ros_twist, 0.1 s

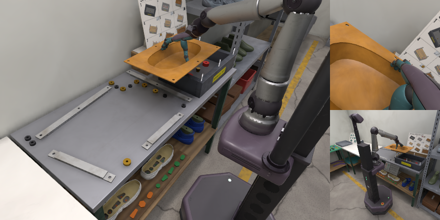R 510 -75 1019, 2 7 -100, 100 -1 2, 96, tips 18 -18 118, 21 130 107, 4 129 109, -12 130 105, -31 125 83. Base. Camera 0 777 1509, 42 -65 -64, -81 -59 7

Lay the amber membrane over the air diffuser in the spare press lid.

twist: {linear: {x: -0.017, y: -0.227, z: 0.004}, angular: {x: -0.06, y: 0.03, z: -0.08}}
gripper: {position: 0.096}
thumb: {thumb_x: 0.000, thumb_y: 0.000, thumb_z: 0.000}
index: {index_x: 0.000, index_y: 0.000, index_z: 0.000}
middle: {middle_x: 0.000, middle_y: 0.000, middle_z: 0.000}
ring: {ring_x: -0.010, ring_y: 0.011, ring_z: 0.000}
little: {little_x: 0.000, little_y: 0.000, little_z: 0.000}
cmd_vel: {linear: {x: 0.000, y: 0.000}, angular: {z: 0.00}}
